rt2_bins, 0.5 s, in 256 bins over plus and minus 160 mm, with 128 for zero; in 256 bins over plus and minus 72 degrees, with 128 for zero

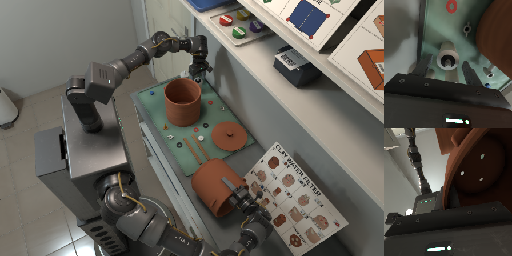R 486 -186 204, -29 95 -8, 3 -8 -100, 8. L 628 511 117, 0 0 -100, -97 -24 0, 72. Base. Camera 169 -623 1317, 20 55 -81, 94 -34 1

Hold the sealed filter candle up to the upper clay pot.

0 128 128 128 128 128 128 255 127 128 106 128 128 128 88 128 128 128
